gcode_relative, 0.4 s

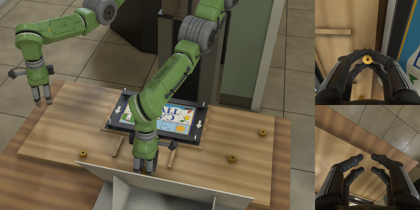R 532 -338 79, 0 0 -100, -80 -59 0, 17, tips 19 -17 147, 18 16 147, -18 16 146, -18 -16 147. L 666 100 46, 0 0 -100, 99 11 0, 0, tips 19 5 147, 18 -6 148, -18 -5 147, -18 7 146. Base. Camera 1394 403 1004, -70 -26 -66, -35 94 1

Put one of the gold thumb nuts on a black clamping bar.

T1 G91 G1 X0.0 Y0.0 Z0.0 A0.0 B0.0 C0.0 S16.8
T2 G91 G1 X-45.6 Y-30.4 Z21.6
T2 M100 (thumb) 0.2 -4.9 -2.6
T2 M100 (index) 0.0 6.0 -3.3
T2 M100 (middle) 0.0 6.2 -3.1
T2 M100 (ring) 0.0 -5.8 -2.8
